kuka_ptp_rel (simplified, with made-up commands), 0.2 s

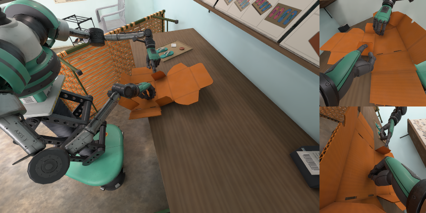R joints 35 42 -47 114 40 -49 -19, 503 -59 818, 41 -2 -91, 39 91 16, 0, tips 12 48 121, 21 45 123, 3 50 125, -12 51 122, -28 53 109. L joints 57 34 -40 61 96 -83 -58, 552 183 827, -23 -20 -95, -30 95 -13, 0, tips 39 -84 86, 30 -144 96, 5 -40 64, -10 -37 59, -21 -38 54. Torso joints 232. Base. Camera 476 -617 1369, 10 66 -75, 98 -20 -4

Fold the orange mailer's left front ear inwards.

L: PTP_REL {A1 1.39, A2 -0.48, A3 0.66, A4 -5.96, A5 0.90, A6 -2.80, A7 -3.74}
